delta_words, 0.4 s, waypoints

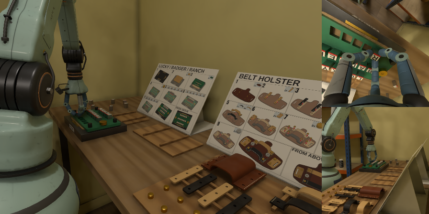R -359 276 854, 0 100 1, -62 -1 79, 17, tips 0 -15 146, 15 8 146, -15 8 146. Base. Camera 337, 1 27 96, 100 -3 0

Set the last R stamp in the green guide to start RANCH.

R down 1 open 4t500497500i502501500m498501500 B500500500
